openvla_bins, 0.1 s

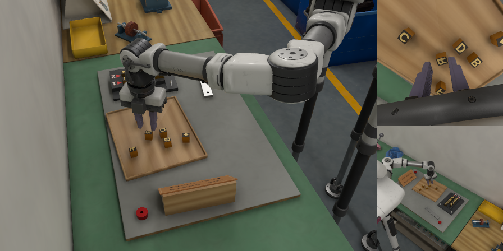R -115 -3 1035, 2 72 69, 97 16 -20, 28. Base. Camera 772, -3 -73 -68

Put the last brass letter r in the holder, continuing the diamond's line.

128 129 128 128 127 127 65 128 128 128
